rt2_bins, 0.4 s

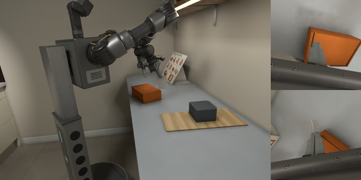R 495 -242 195, 44 -12 -89, -82 -45 -35, 0. L 566 2 148, 1 -22 -98, -28 -94 21, 0. Base. Camera -358 -1041 490, 58 75 -31, 77 -63 -8

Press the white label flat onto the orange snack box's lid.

0 124 195 126 140 115 32 255 129 106 124 129 138 125 255 128 128 128
